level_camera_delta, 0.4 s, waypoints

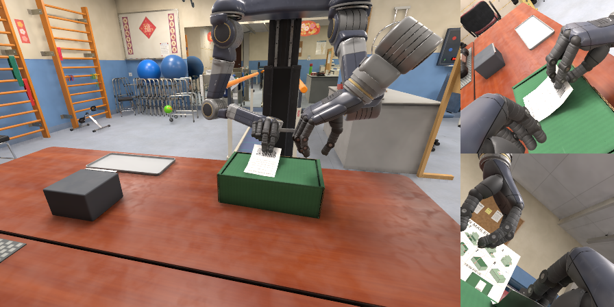R 99 221 567, -25 48 -84, -14 -88 -46, 0, tips 15 39 123, 24 51 125, 6 52 124, -10 42 57, -22 41 52. L 192 183 470, 2 100 8, 96 0 -28, 24, tips 15 -27 124, 21 -67 125, 4 -66 125, -12 -67 122, -28 -69 109. Base. Camera 1052, -1 38 93, 100 2 0

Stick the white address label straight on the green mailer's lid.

R501510504498500500500t500505500i499497499m500498499r500500500l500500500 L500500500500501501501t500500500i500500500m500500500r500500500l500500500 B500500500
